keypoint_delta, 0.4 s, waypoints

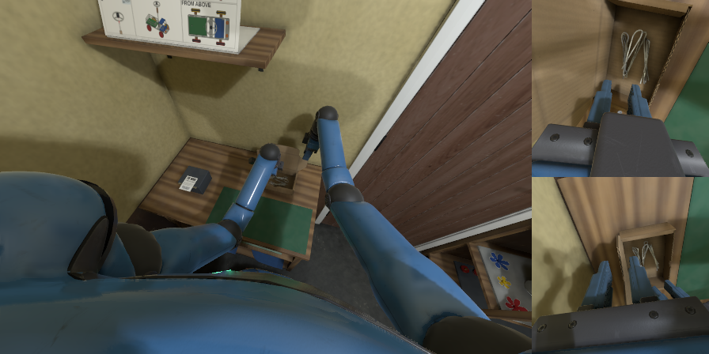R 191 633 553, -13 99 4, -28 0 -96, 26. L 43 701 515, 12 93 34, -26 36 -90, 26. Base. Head 14 56. Camera 825, 0 83 56, 100 0 0

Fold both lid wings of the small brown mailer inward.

R499500501500501501500501501 L435428593501502435503524440 B500500500
